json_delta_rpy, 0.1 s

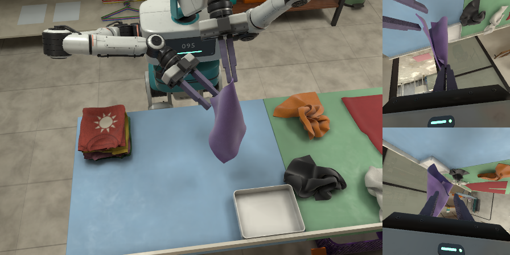R 418 44 244, 67 64 -39, -71 70 -6, 49. L 487 82 408, 75 7 -65, 2 99 14, 4. Base. Camera 1165 -114 1115, -60 7 -80, 13 99 -1

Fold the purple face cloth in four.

{"right": {"position": {"x": 2.5, "y": 1.2, "z": -1.4}}, "left": {"grip": 0.05}}
